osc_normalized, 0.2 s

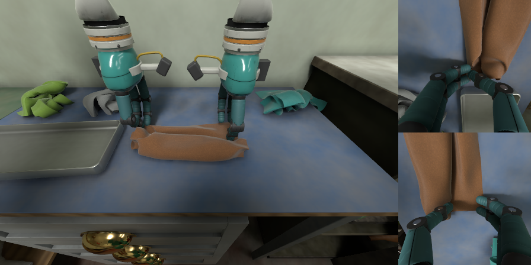R 430 -65 849, 0 0 -100, 100 1 0, 42, tips 0 -30 145, 12 29 146, -12 29 147. L 445 130 850, 1 0 -100, -100 0 -1, 0, tips 0 14 144, 12 3 145, -12 3 145. Base. Head 0 43. Camera 191 0 1049, 73 0 -68, 0 -100 0

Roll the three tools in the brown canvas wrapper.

[0.029, -0.001, 0.019, 0.000, 0.000, 0.000, 0.31, 0.000, 0.000, 0.000, 0.000, 0.000, 0.000, 0.000, 0.000, 0.000, -0.011, -0.002, 0.037, 0.000, 0.000, 0.000, 0.99, 0.000, 0.000, 0.000, 0.000, 0.000, 0.000, 0.000, 0.000, 0.000, 0.000, 0.000, 0.000, 0.000, 0.000]
